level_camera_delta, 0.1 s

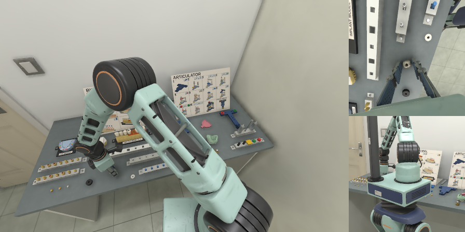R -314 712 264, 0 100 0, 66 0 -75, 35. Base. Camera 741, 0 74 67, 100 0 0

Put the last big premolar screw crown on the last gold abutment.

R500503500500500500500 B500500500
